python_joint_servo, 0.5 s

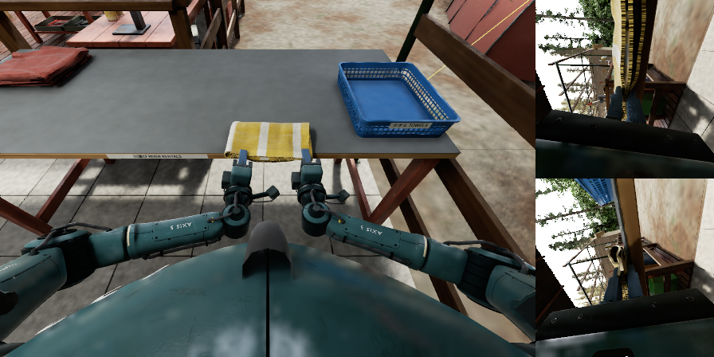R joints 30 30 -72 100 -51 -65 5, 539 -106 792, 100 0 -7, -7 -3 -100, 10. L joints 37 26 -82 98 -49 -72 -3, 534 70 793, 100 0 -6, -6 19 -98, 9. Torso joints 321. Base. Head 0 52. Camera 104 0 1242, 62 0 -79, 0 -100 0
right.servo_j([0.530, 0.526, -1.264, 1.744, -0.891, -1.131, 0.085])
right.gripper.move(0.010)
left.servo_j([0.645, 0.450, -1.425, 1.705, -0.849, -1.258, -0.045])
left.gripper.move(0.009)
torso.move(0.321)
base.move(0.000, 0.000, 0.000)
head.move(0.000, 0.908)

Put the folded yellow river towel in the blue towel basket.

right.servo_j([0.555, 0.544, -1.238, 1.822, -0.755, -1.149, -0.024])
right.gripper.move(0.005)
left.servo_j([0.671, 0.463, -1.395, 1.783, -0.719, -1.282, -0.091])
left.gripper.move(0.005)
torso.move(0.322)
